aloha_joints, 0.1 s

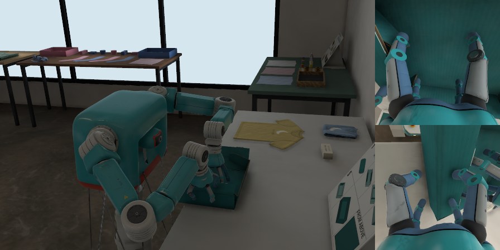R joints 50 48 -36 125 -98 90 -149, 377 -128 62, 1 42 -91, 72 62 30, 78, tips 0 -46 123, 44 0 123, 0 45 123, -47 0 123. L joints 82 27 -70 104 -98 85 -132, 379 -4 31, -1 -14 -99, -71 70 -9, 126, tips 0 73 123, 72 0 123, 0 -69 125, -73 0 123. Torso joints 347. Base. Camera 689 -1294 781, -28 89 -35, 96 28 -4
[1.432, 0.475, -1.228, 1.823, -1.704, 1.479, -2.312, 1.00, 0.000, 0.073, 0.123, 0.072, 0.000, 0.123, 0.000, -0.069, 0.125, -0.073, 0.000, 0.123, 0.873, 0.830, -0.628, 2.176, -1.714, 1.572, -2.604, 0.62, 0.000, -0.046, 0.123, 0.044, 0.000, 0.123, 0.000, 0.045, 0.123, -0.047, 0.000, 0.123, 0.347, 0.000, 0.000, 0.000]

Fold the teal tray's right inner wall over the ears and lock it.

[1.441, 0.451, -1.231, 1.797, -1.703, 1.478, -2.319, 1.00, 0.000, 0.073, 0.123, 0.073, 0.000, 0.123, 0.000, -0.073, 0.123, -0.072, 0.000, 0.123, 0.873, 0.826, -0.646, 2.167, -1.729, 1.580, -2.605, 0.50, 0.000, -0.046, 0.123, 0.034, 0.000, 0.123, 0.000, 0.041, 0.124, -0.047, 0.000, 0.123, 0.347, 0.000, 0.000, 0.000]
